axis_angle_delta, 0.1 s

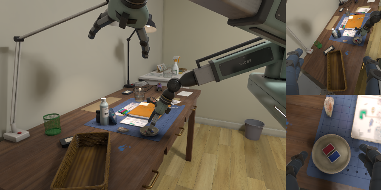R 594 -131 42, 44 5 -89, 12 -99 0, 113, tips 0 -65 146, 12 64 147, -12 64 147. L 588 251 453, 47 -65 -60, -88 -28 -38, 126, tips 0 75 145, 12 -74 147, -12 -74 147. Camera 377 754 462, 27 -92 -27, -96 -28 1

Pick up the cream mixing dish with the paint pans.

right position: 0.0 0.0 -0.8; gripper: 11.3; thumb: 0.0 0.0 0.0; index: 0.0 0.0 0.0; middle: 0.0 0.0 0.0
